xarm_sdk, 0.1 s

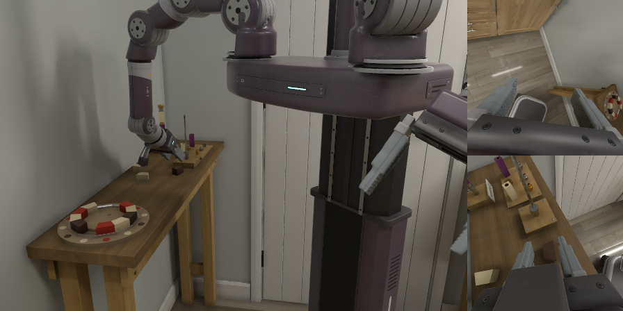R 78 -590 67, -64 -38 -67, -51 86 0, 44. L 270 373 283, 55 -21 -81, 20 -91 37, 94. Base. Camera 637 569 463, -55 -78 -30, -82 57 -1
right.set_servo_cartesian([78.4, -589.8, 67.0, -179.9, -47.9, -149.1])
right.set_gripper_position(397)
left.set_servo_cartesian([270.5, 373.2, 283.4, 155.6, -27.2, 24.2])
left.set_gripper_position(850)
base.move(0.0, 0.0, 0.0)

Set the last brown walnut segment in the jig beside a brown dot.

right.set_servo_cartesian([72.6, -591.0, 50.3, -179.9, -48.0, -149.6])
right.set_gripper_position(352)
left.set_servo_cartesian([270.5, 373.3, 283.4, 155.6, -27.1, 24.2])
